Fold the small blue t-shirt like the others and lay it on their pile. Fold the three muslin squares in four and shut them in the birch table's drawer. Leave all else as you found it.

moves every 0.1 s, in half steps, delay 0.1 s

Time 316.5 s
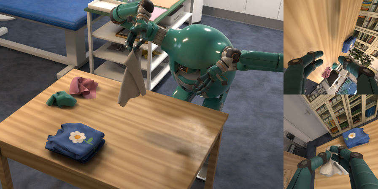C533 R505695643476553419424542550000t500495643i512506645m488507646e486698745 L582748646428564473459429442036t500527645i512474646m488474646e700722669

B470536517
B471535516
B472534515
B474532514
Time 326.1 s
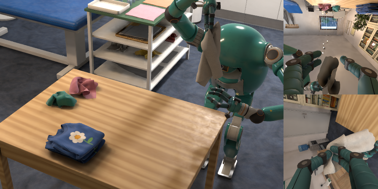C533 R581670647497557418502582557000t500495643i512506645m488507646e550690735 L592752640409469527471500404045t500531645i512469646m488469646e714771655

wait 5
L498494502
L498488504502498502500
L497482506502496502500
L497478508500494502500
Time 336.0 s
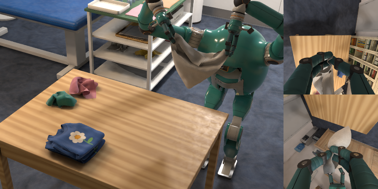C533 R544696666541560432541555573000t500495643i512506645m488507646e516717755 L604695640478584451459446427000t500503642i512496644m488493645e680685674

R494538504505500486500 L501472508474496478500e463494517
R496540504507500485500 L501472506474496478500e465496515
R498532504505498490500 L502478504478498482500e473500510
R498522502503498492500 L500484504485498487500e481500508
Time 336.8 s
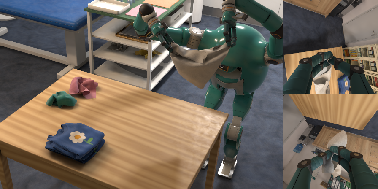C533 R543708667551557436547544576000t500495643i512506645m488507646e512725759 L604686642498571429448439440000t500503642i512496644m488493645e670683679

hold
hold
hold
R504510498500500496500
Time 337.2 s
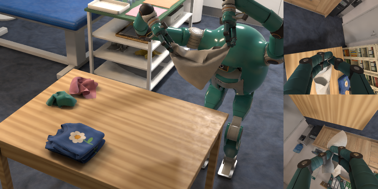C533 R543708667551557436547544576000t500495643i512506645m488507646e512725759 L604686642498571429448439440000t500503642i512496644m488493645e670683679

R510524495497498490500
R513538493495496486500t500506498i500495498m500494498
R515548493494496482500t500497501i500502500m500501500
R517552492494496480500t500490502i500507501m500507501
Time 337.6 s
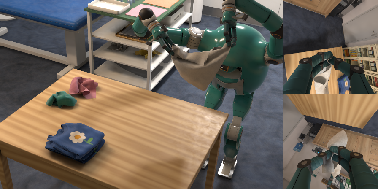C533 R545714666556552435549543576000t500495643i512507646m488507646e510731763 L604686642498571429448439440000t500503642i512496644m488493645e670683679

R515554493496494478500t500491502m500506501
R514554495496494478500t500488502i500510501m500510501
R514554495494494478500t500495500i500505500m500505500
R512554495494494478500t500491500i500509500m500509500
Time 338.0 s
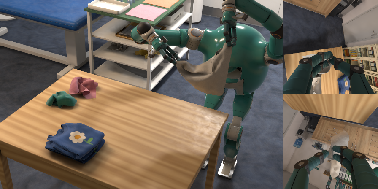C533 R549725665565540436552537577015t500483646i512515646m488515647e507740767 L604686642498571430448439440000t500503642i512496644m488493645e670683679

R512556495496492478500t500497500i500504500m500504500
R512558495496492476500t500492500i500509500m500509500
R512556497496494476500t500496500i500504500m500504500
R512556497496494478500t500493500i500507500m500507500
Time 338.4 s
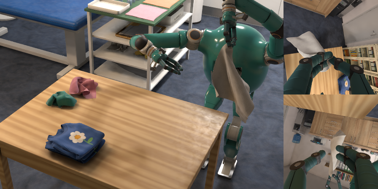C533 R552737664574526439554531578030t500476645i512523646m488523647e507751768 L605686642498571430448439440000t500503642i512496644m488493645e670683679

R514554497496494480500t500496500i500504500m500504500e502546504
R516554495496496482500t500495500i500505500m500505500
R518552496496496482500i500504500
R516542497497496484500t500497500m500503500
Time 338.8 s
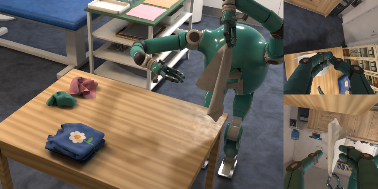C533 R555748663579514441555525580041t500470645i512529646m488529647e508762769 L604686642498571430448439440000t500503642i512496644m488493645e670683679

R510532497497496488500
R506516497
hold
hold
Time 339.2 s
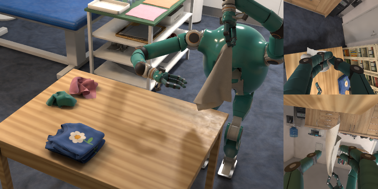C533 R557753663582507443555523580045t500468645i512531646m488531647e509767768 L604686642498571429448439440000t500503642i512496644m488493645e670683679

hold
hold
hold
hold
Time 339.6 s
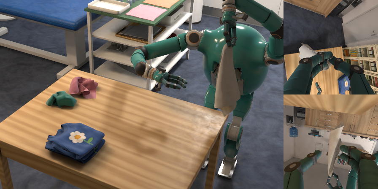C533 R557753663582507443555523581045t500468645i512531646m488531647e509767768 L604686642498571429448439440000t500503642i512496644m488493645e670683679

hold
hold
hold
hold
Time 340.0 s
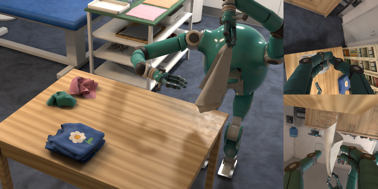C533 R557753663582507443555523581045t500468645i512531646m488531647e509767768 L604686642498571429448439440000t500503642i512496644m488493645e670683679

hold
hold
hold
hold
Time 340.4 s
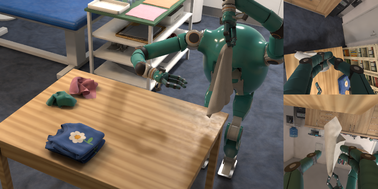C533 R557753663582507443555523581045t500468645i512531646m488531647e509767768 L604686642498571429448439440000t500503642i512496644m488493645e670683679

hold
hold
hold
hold
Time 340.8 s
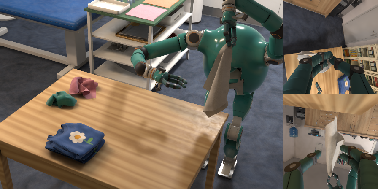C533 R557753663582507443555523581045t500468645i512531646m488531647e509767768 L604686642498571429448439440000t500503642i512496644m488493645e670683679

hold
hold
hold
hold
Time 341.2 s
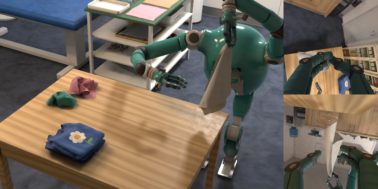C533 R557753663582507443555523581045t500468645i512531646m488531647e509767768 L604686642498571429448439440000t500503642i512496644m488493645e670683679

hold
hold
hold
hold
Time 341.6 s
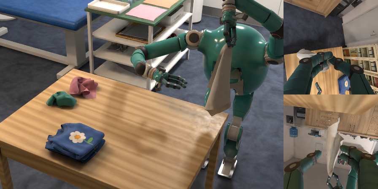C533 R557753663582507443555523581045t500468645i512531646m488531647e509767768 L604686642498571429448439440000t500503642i512496644m488493645e670683679

hold
hold
hold
hold
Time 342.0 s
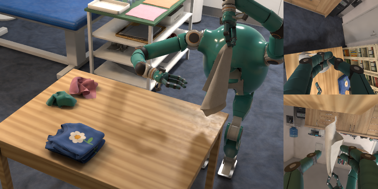C533 R557753663582507443555523581045t500468645i512531646m488531647e509767768 L604686642498571429448439440000t500503642i512496644m488493645e670683679

hold
hold
hold
hold
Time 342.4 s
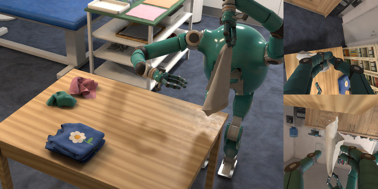C533 R557753663582507443555523581045t500468645i512531646m488531647e509767768 L604686642498571429448439440000t500503642i512496644m488493645e670683679

hold
hold
hold
hold
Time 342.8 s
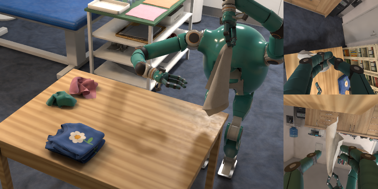C533 R557753663582507443555523581045t500468645i512531646m488531647e509767768 L604686642498571429448439440000t500503642i512496644m488493645e670683679

hold
hold
hold
hold
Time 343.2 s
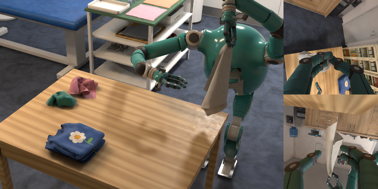C533 R557753663582507443555523581045t500468645i512531646m488531647e509767768 L604686642498571429448439440000t500503642i512496644m488493645e670683679

hold
hold
hold
hold
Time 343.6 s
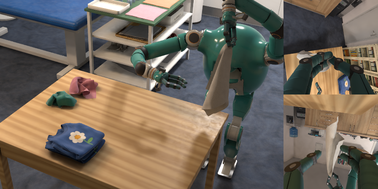C533 R557753663582507443555523581045t500468645i512531646m488531647e509767768 L604686642498571429448439440000t500503642i512496644m488493645e670683679

hold
hold
hold
hold
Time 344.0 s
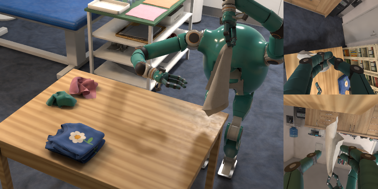C533 R557753663582507443555523581045t500468645i512531646m488531647e509767768 L604686642498571429448439440000t500503642i512496644m488493645e670683679

hold
hold
hold
hold
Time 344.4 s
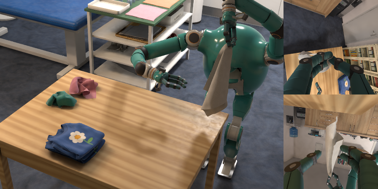C533 R557753663582507443555523581045t500468645i512531646m488531647e509767768 L604686642498571429448439440000t500503642i512496644m488493645e670683679

hold
hold
hold
hold
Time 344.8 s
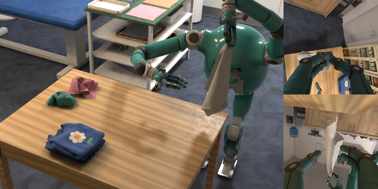C533 R557753663582507443555523581045t500468645i512531646m488531647e509767768 L604686642498571429448439440000t500503642i512496644m488493645e670683679

hold
hold
hold
hold
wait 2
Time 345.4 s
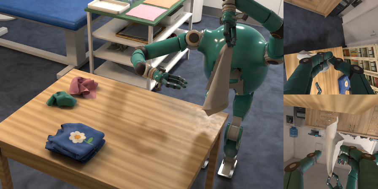C533 R557753663582507443555523581045t500468645i512531646m488531647e509767768 L604686642498571429448439440000t500503642i512496644m488493645e670683679

hold
hold
hold
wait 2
R510500503
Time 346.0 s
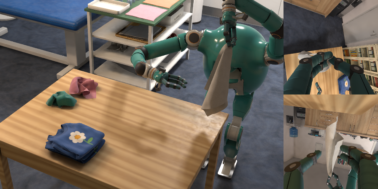C533 R557753663582507443555523581045t500468645i512531646m488531647e509767768 L604686642498571429448439440000t500503642i512496644m488493645e670683679

R520498504502502500500
R533496507502504498500
R543492508502506498500
R547492508502506500500
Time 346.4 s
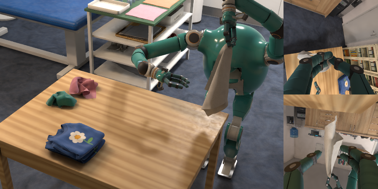C533 R563753664580507441556522580046t500468645i512531646m488531647e508766770 L604686642498571429448439440000t500503642i512496644m488493645e670683679

R547494508500506500500
R539496509500504498500
R527496506
R512498503500502500500
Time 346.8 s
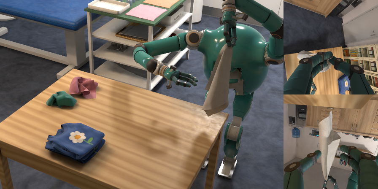C533 R572751665578507438560521578046t500468645i512531646m488531647e508764772 L605686642498571429448439440000t500503642i512496644m488493645e670683679

hold
R500500500
hold
R502500498t500501500i500499500m500499500
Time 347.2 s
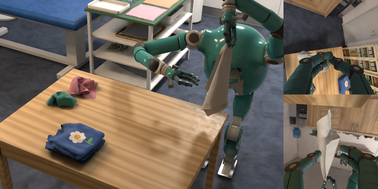C533 R572751665578507437560521577046t500468645i512531646m488531647e508763772 L604686642498571429448439440000t500503642i512496644m488493645e670683679

R503496490504496498500
R506492479508492495500t500503500i500497500m500497500
R511488467513486493500t500504499m500496499
R517488460515482491500t500503500i500497500m500496500
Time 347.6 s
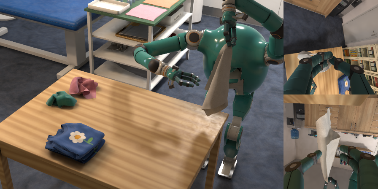C533 R574750661582508443556515582041t500471645i512528646m488528647e509763765 L604686642498571429448439440000t500503642i512496644m488493645e670683679

R521488460517482489500t500503500m500497500
R521490466517484491500t500507499i500494499m500494499
R524494474511488493500t500502500i500499500m500498500
R525498482506492496500t500506499i500495499m500495499
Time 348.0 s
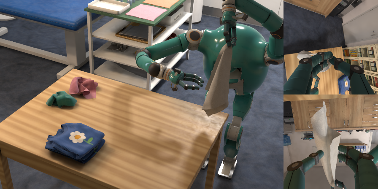C533 R579747654588507454546501589031t500476645i512524646m488523646e513763752 L604686642498571429448439440000t500503642i512496644m488493645e670683679

R525500484t500498501i500500501m500501501
R525500486t500498501
R523498486
R523500488
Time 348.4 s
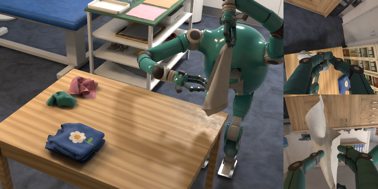C533 R584747651589507455545500589032t500475646i512524647m488524647e515763747 L604686642498571429448439440000t500503642i512496644m488493645e670683679

R517502491
R511500493
R506498497
hold
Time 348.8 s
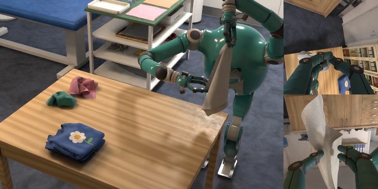C533 R587747650589507455545500589033t500475646i512525647m488524647e516763745 L604686642498571429448439440000t500503642i512496644m488493645e670683679

hold
R500500500
Rt500504500i500495500m500496500
Rt500504499i500496499m500496499
Rt500503500i500496500
Rt500505499i500496499m500496499
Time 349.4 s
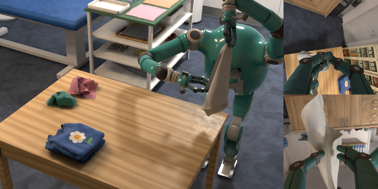C533 R587747650589507455545500589026t500478645i512521647m488521647e516763745 L604686642498571429448439440000t500503642i512496644m488493645e670683679

Rt500503500i500497500m500497500
Ri500499500m500499500
Rt500504499i500496499m500498499
Rt500502500i500498500m500498500
Rt500504499i500497499m500497500
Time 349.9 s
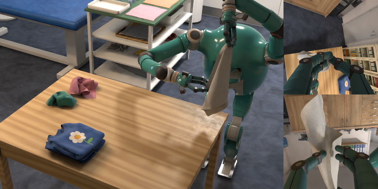C533 R587747650589507455545500589018t500483645i512517646m488518646e516763745 L604686642498571429448439440000t500503642i512496644m488493645e670683679

Rt500500501i500500501m500499501
Rt500502500i500498500m500499500
Rt500506498i500494499m500496499
Rt500500501i500499500m500499500
Rt500504499i500497499m500496499
